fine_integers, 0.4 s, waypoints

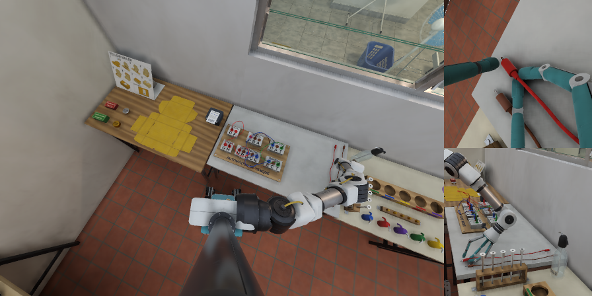R 128 -734 17, -65 21 -73, 69 -23 -68, 19, tips 0 -34 201, 6 4 200, -6 3 199. Base. Camera 33 -10 1158, 36 3 -93, 8 -100 -1
12759,-73352,1717,-20051,-14485,5762,1901,0,-3375,20109,644,361,19961,-585,301,19931,0,0,0

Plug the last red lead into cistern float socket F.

12755,-73359,1720,-20048,-14484,5769,1316,0,-2531,20094,603,340,19948,-538,275,19910,3,-2,0
